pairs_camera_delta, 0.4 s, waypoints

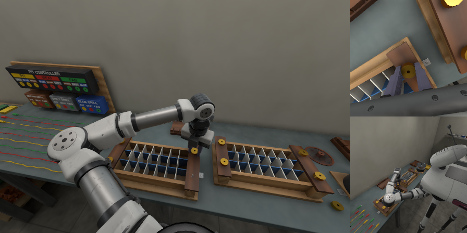R 81 143 548, 0 78 63, 88 30 -37, 27. Base. Camera 1409, 0 -78 -63

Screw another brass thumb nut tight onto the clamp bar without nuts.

position x=+0 y=+0 z=+0 rotation rx=+0.0 ry=+27.3 rz=+22.1 grip=-27 | base forward=+0 left=+0 turn_left=+0.0
